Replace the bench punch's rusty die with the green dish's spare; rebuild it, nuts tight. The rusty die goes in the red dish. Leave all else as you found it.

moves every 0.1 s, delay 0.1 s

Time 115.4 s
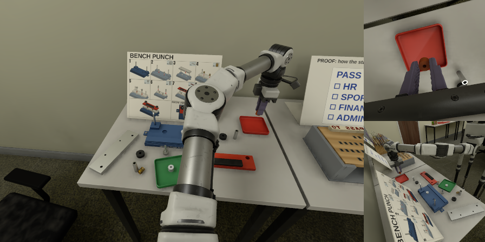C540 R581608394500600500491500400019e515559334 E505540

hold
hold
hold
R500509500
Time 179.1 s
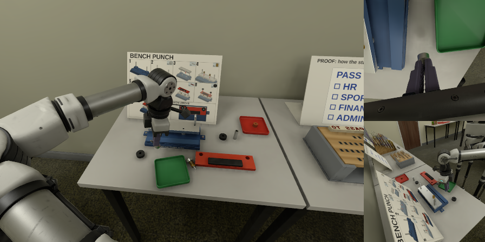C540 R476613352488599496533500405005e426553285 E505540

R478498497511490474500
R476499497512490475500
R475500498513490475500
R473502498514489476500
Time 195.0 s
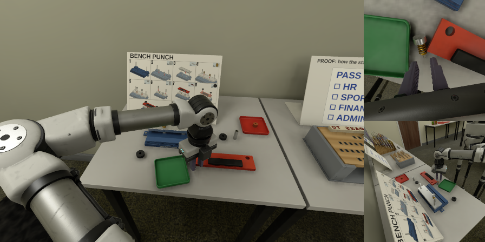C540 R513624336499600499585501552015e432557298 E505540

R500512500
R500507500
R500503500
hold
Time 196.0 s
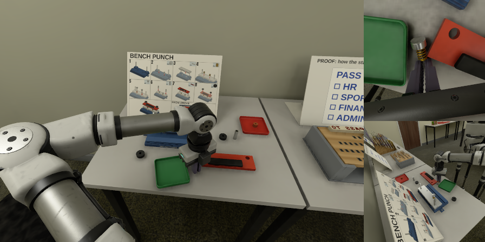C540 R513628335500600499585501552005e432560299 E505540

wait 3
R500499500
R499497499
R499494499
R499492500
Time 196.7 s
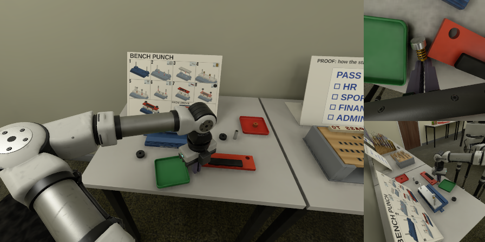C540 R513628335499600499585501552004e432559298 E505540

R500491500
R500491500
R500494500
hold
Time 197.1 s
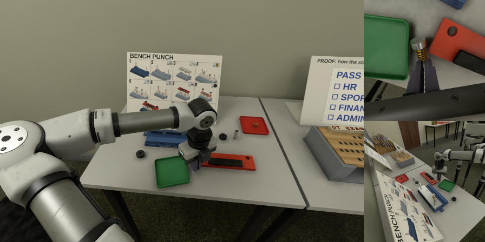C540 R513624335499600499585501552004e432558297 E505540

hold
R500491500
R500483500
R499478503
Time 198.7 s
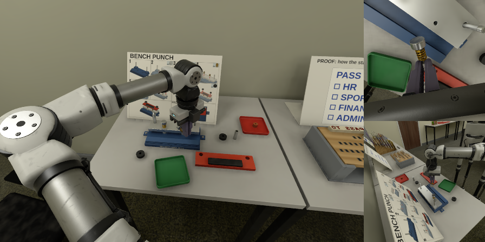C540 R504610363501600499574500567004e438554303 E505540

R492502529501494501500
R493503526501495501500
R494504522501496500500
R496509513
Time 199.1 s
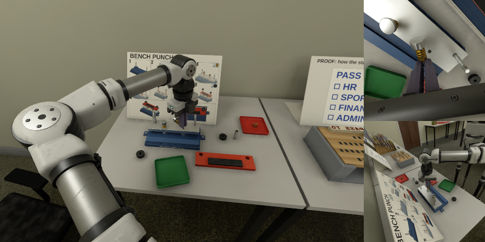C540 R501611375500600499568501573004e442555308 E505540

R499512505500499500500
R500510501
R500507500
R500504499
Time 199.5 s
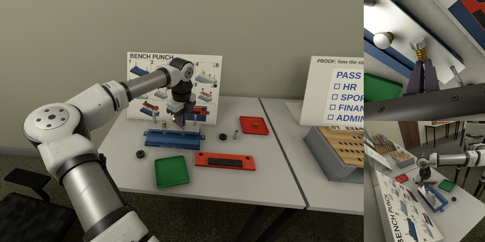C540 R500615378500600499567501574004e443557310 E505540

hold
hold
hold
R500501500
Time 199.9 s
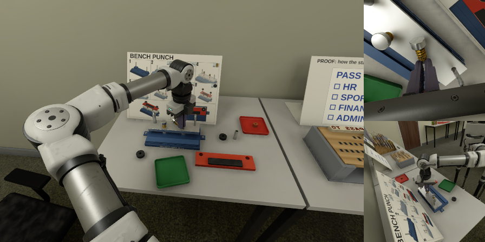C540 R500616378500600499567501574004e442557310 E505540

R500503500
R500503500
R500502500
R500502500
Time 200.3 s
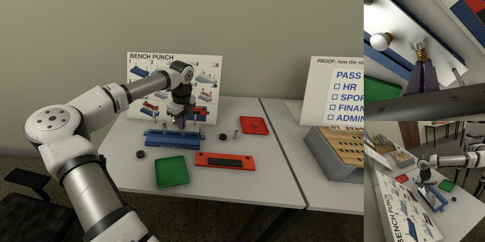C540 R500617378500600499567501574004e442558310 E505540

R500502500500500500528
hold
hold
hold
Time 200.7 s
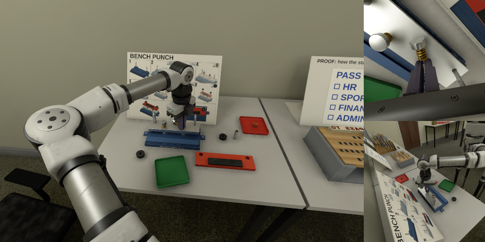C540 R500617378500600499567501574004e442558310 E505540

hold
hold
hold
hold
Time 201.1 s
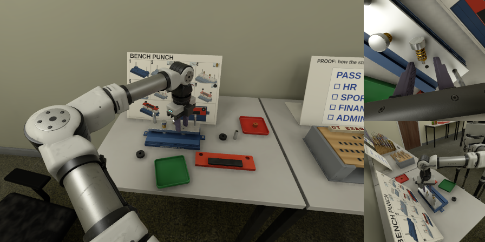C540 R500617378500600499567501574032e442558310 E505540

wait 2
R498494502499500498500
R495489504497500496500
R491489507493500492500
R489494510490500490500
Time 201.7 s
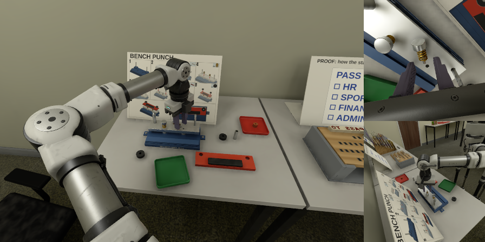C540 R499614379504600496567500574032e442558310 E505540

R488497512490500489500
R488498511490500489500
R491499508492500492500
R494500505495500495500
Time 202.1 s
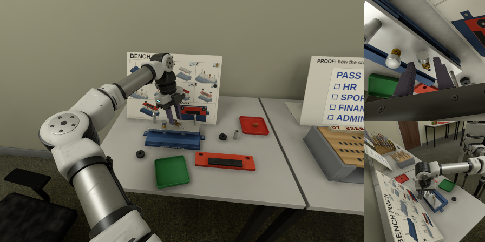C540 R493613384520596481567500575032e444564313 E505540

hold
R499500501500500499500
R500500500
hold
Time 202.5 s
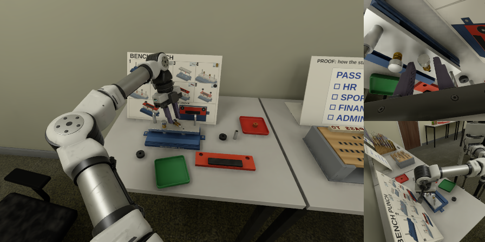C540 R492613385524595479567500574032e445565314 E505540

R500500500500500500495
hold
R500502500
R500505500
R500508500499501500500
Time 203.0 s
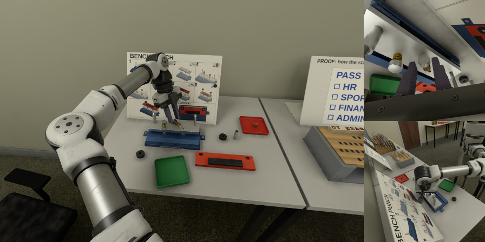C540 R492613385524595479567500574027e445566314 E505540

R500508500
R500506500500500500500
hold
hold
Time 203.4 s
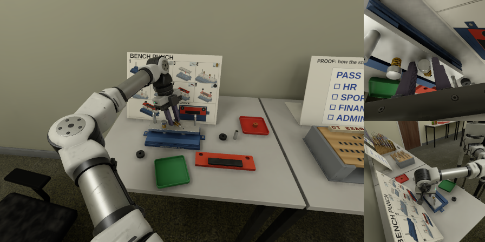C540 R492616385524595478567501574027e445567315 E505540

hold
R500500501500500500483
hold
hold
hold
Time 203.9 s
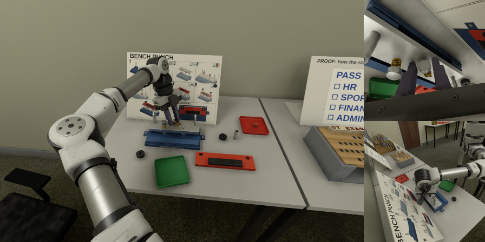C540 R492616385524595478567501574027e445567315 E505540

hold
hold
hold
hold
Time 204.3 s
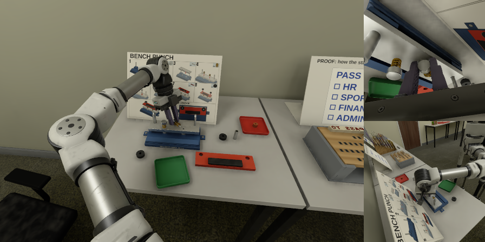C540 R492616385524595478567501574020e445567315 E505540

R501499500502501502500
R502498500504503505500
R503496499508505508500
R504494499511506510500
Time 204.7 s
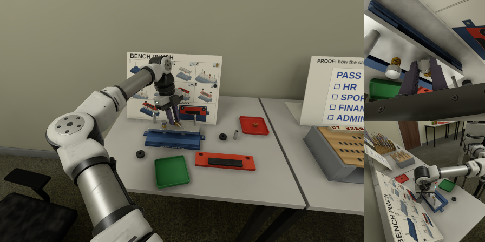C540 R493616385518596481569501572020e445566314 E505540

R505493499513507512500
R506492499515508514500
R506492499517509515500e497482491
R507492498518509514500
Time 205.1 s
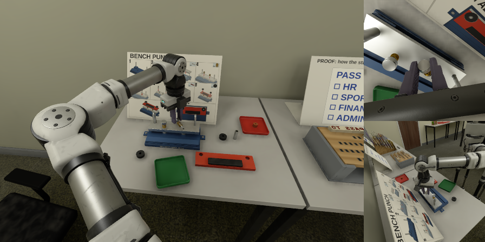C540 R495613385498600500577501564020e444558311 E505540

R507493497519509513500
R506494496520510513500
R506495496520510512500e492496490
R505495496520509512500e491503492
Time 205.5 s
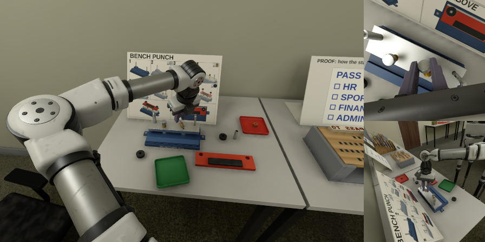C540 R498610383481594530585501553020e442550307 E505540

R504496496521509511500
R504496496521509510500e491502491
R504497495521509509500e488512493
R503498495520509508500e491511494
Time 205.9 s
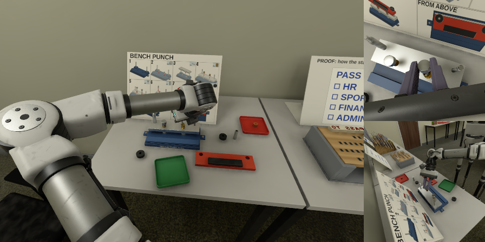C540 R500608382473576559591500541020e439551303 E505540

R503499495518508507500
R502499496515506505500
R501499497510504503500
R501499498506503502500
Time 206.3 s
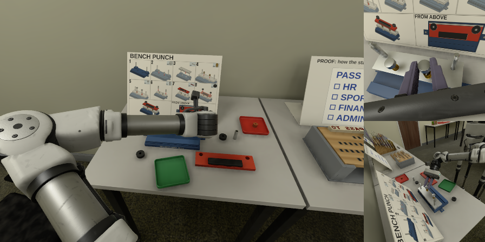C540 R501608379475557578595500531020e435554300 E505540

hold
R500500499501500501500
hold
hold
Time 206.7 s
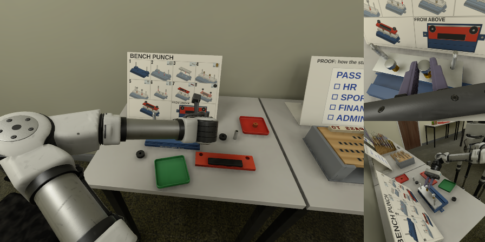C540 R501607379475553581596501529020e435554300 E505540

hold
R500501501
hold
R500501500
R500501500
R500502500
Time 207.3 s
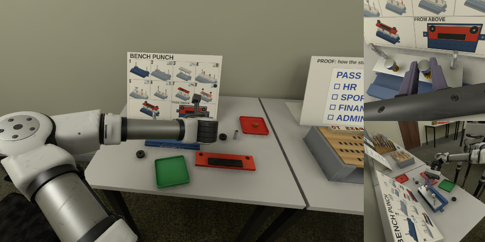C540 R501608379475553581596501529020e435555300 E505540

hold
R500501500
R500501500
R500502500
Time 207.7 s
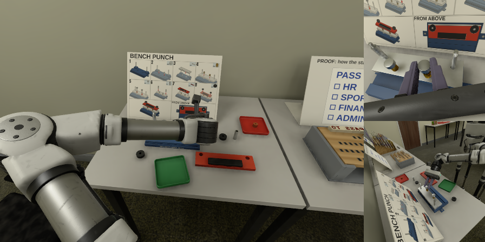C540 R501608379475553581596501529020e435555300 E505540

hold
R500502500
hold
hold
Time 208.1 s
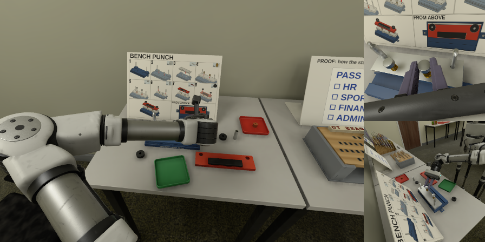C540 R501609379475553581596501529020e435555300 E505540

R500500500
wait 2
R500502500
R500504500
R500504500
R500504500
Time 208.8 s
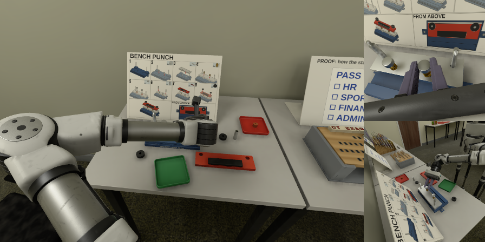C540 R501610379475553581596501529020e435556301 E505540

R500503500
R500502500500500500515
R500501500500500500511
hold
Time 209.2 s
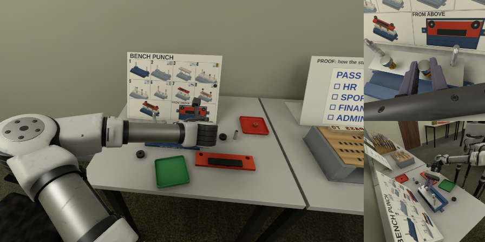C540 R501611379475553581596501529020e435557301 E505540

hold
hold
hold
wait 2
R501493497499500499500
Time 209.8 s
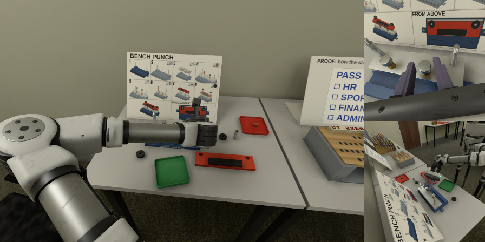C540 R501611379475553581596501529031e435557301 E505540

R502484494497500499500
R503477489493501498500
R506474487489503497500
R515478488484511496500
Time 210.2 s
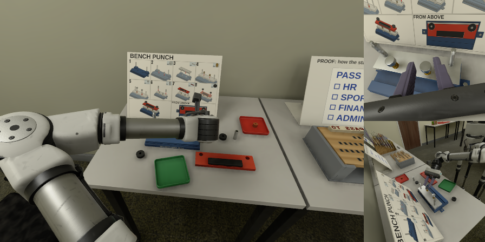C540 R502606377476558578596500529031e434553299 E505540

R525485490481521497504
R531491493481528498500
R533493495481532500500
R534495496482535502500
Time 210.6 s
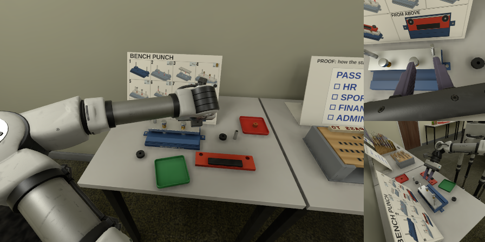C540 R511599372497577564600501503034e432551295 E505540

R534496496483536504500
R533498497484536506500
R533499498486536508500
R532503499488536509500
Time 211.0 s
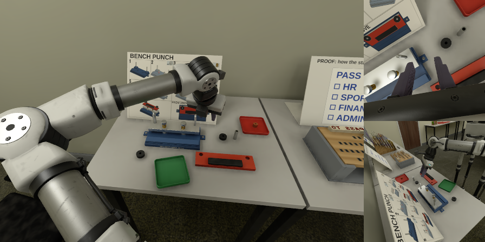C540 R525597371519591538588501453035e438553303 E505540

R531506501489535510500
R530510502491534511500
R530513503494534511500
R529517504496533511500
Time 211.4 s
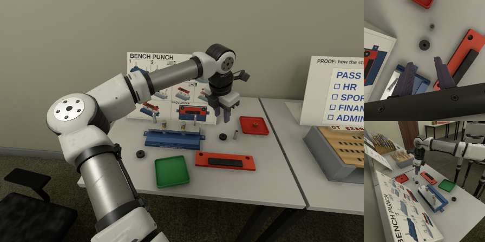C540 R539599371518598511554499416035e453555317 E505540

R528519506497532511500
R526520507499529509500
R522518506500525507500
R515514505500517505500
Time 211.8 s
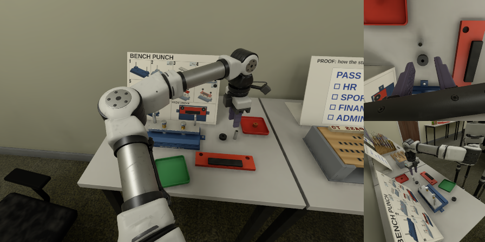C540 R550607374506600500510499400035e470558328 E505540

R510509504501511503500
hold
R502501500
R500500500500500500500
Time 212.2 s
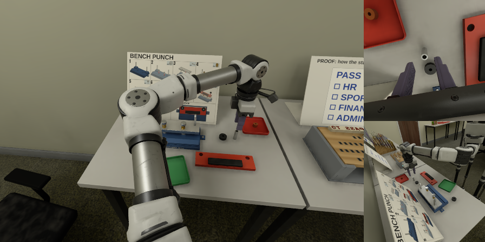C540 R555611375500600500491500400035e477560331 E505540

hold
hold
R500510500500500500495
R500520500
R500525500
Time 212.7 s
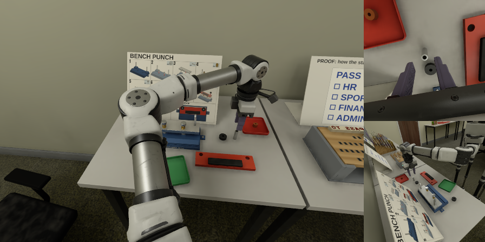C540 R555612375500600500491500400035e477560331 E505540

R500522500
R500517500
R500511500
hold
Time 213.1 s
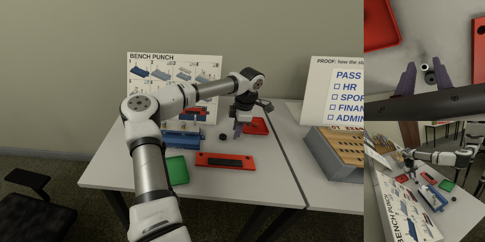C540 R555621375500600500491500400030e477565332 E505540

R500501500
R500500500500500500478
hold
hold
hold
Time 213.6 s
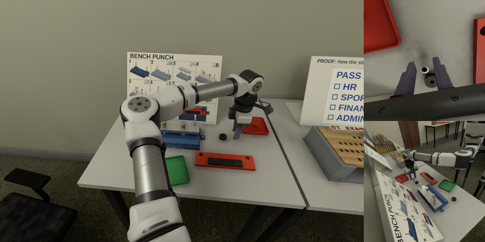C540 R555623375500600500491500400030e477565332 E505540

hold
hold
hold
hold
R499490500
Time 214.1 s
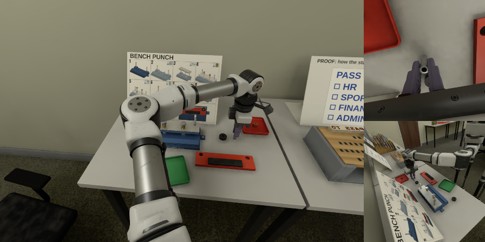C540 R555623375500600500491500400013e477565332 E505540

R496479501500500500490
R484468503
R471463506
R460463508
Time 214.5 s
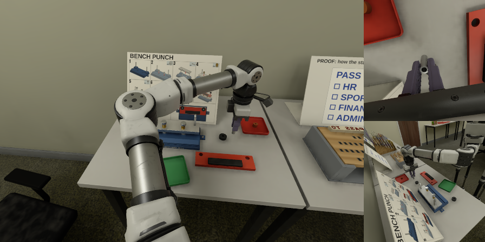C540 R551613376500600500491500400013e475561330 E505540

R454467509500500501500
R451471510
R450474510
R451479509
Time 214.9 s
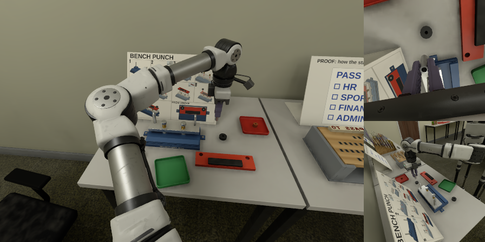C540 R531599380500600500491500400013e464555324 E505540

R455484509
R467493507
R480500504
R491505502
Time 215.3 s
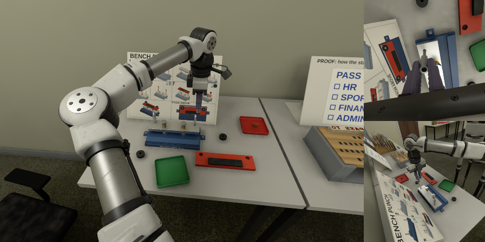C540 R515594383500600500491500400013e456553319 E505540

R498506501
R500505500
hold
hold
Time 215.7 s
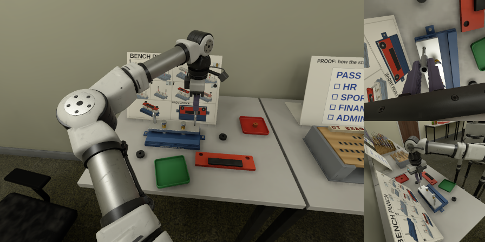C540 R513596383500600500491500400013e454554318 E505540

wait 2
R500501501
R500502501
R500503500
R500504500
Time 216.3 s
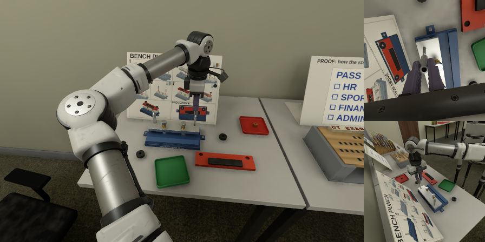C540 R513596383500600500491500400013e454554318 E505540

R500504500
hold
hold
hold
R500508500
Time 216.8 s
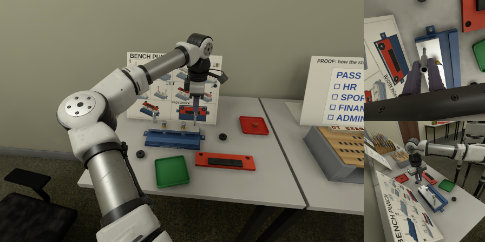C540 R513598383500600500491500400013e454555318 E505540

R500517500
R499524500
R500524500
R500520500
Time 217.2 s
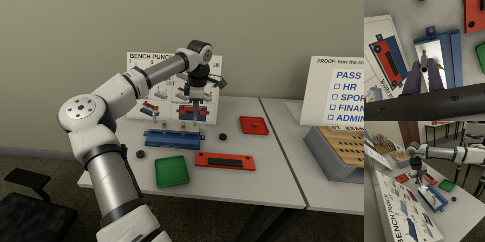C540 R513604383500600500491500400013e453558318 E505540

R500514500
R500509500
R500506500501500500517
hold
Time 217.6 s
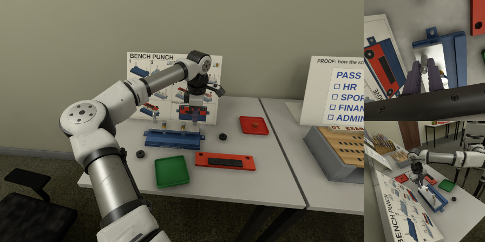C540 R513610383500600500491500400013e452561319 E505540

R500500500500500500500
hold
hold
hold
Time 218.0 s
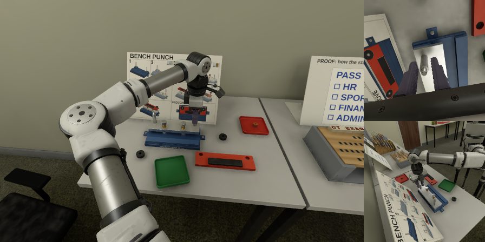C540 R513611383500600500491500400030e452561319 E505540

hold
hold
R500489500500500500540
R500476499500500500540
R502468497500500500540
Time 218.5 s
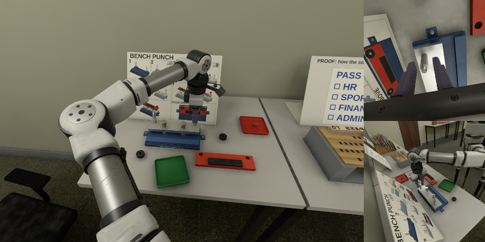C540 R513608383500600500491500400030e452560318 E505540

R505469493500500500540
R513482480500500500534e499493497
R522497467
R529510457
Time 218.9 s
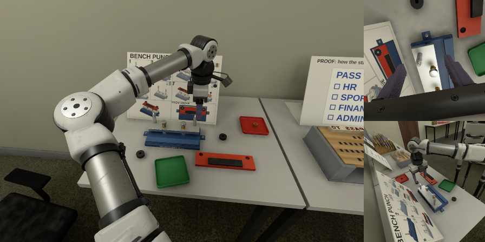C540 R517598377500600501491501400070e453555317 E505540

R532518453
R532524452
R530526453
R525523460
